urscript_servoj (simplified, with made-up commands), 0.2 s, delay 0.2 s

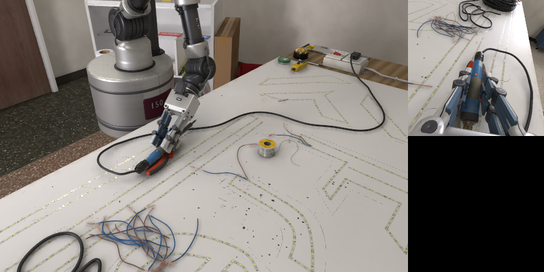R joints 5 42 123 -95 52 -19, 454 -241 55, 15 -80 -58, -98 -19 0, 25. Torso joints 36. Camera 1053 -728 585, -56 62 -56, 74 67 -1
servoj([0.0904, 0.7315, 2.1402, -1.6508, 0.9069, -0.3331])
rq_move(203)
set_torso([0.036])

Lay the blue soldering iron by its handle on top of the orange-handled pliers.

servoj([0.0913, 0.7389, 2.1406, -1.6592, 0.9063, -0.3232])
rq_move(226)
